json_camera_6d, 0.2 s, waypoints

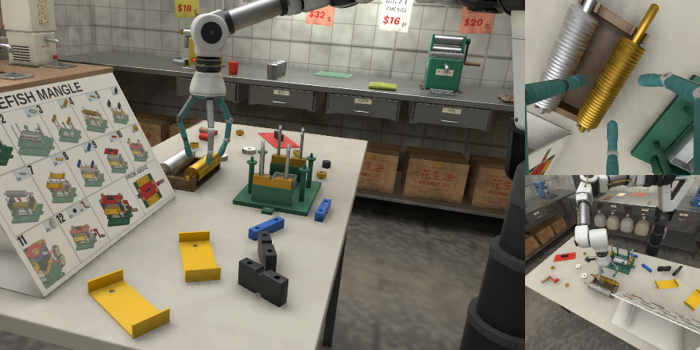R -139 -50 1145, -6 94 33, 96 15 -23, 75, tips 0 -44 200, 38 22 200, -38 22 200. Base. Camera 413, 6 -94 -34
{"arm": {"position": [-0.139, -0.050, 1.145], "rotation": [0.270, -0.306, 0.913, 0.961, 0.148, -0.234], "gripper": 0.075, "thumb": [0.000, -0.044, 0.200], "index": [0.038, 0.022, 0.200], "middle": [-0.038, 0.022, 0.200]}, "base": [0.000, 0.000, 0.000]}

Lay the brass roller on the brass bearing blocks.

{"arm": {"position": [-0.140, -0.039, 1.150], "rotation": [0.268, -0.307, 0.913, 0.961, 0.149, -0.232], "gripper": 0.075, "thumb": [0.000, -0.044, 0.200], "index": [0.038, 0.022, 0.200], "middle": [-0.038, 0.022, 0.200]}, "base": [0.000, 0.000, 0.000]}
